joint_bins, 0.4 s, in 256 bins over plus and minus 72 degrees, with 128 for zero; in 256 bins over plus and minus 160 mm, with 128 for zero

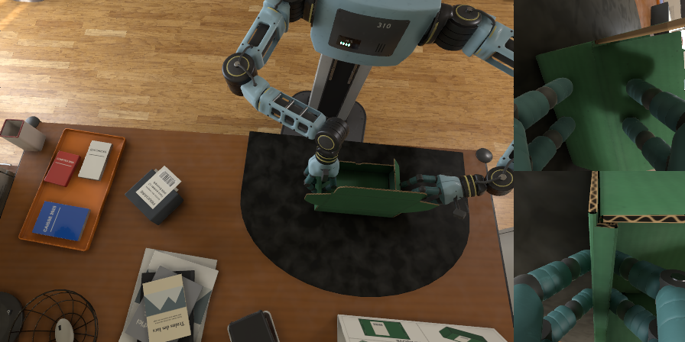R joints 81 23 -83 93 -114 85 150, 535 -33 41, 31 5 -95, -16 99 0, 3, tips 19 -9 130, 19 10 130, -19 10 130, -19 -9 130. L joints 96 72 -113 94 -20 49 -107, 515 219 78, 25 -86 -45, -16 -49 85, 41, tips 18 29 131, 19 -29 131, -19 -29 132, -19 28 131. Torso joints 586. Base. Camera 859 -129 980, -33 -10 -94, -24 97 -2

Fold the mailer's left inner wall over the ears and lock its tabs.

128 128 128 128 128 128 128 0 128 128 128 128 128 128 128 128 128 128 128 128 159 127 104 156 57 103 192 94 128 128 128 128 128 128 128 128 128 128 128 128 128 128 128 128
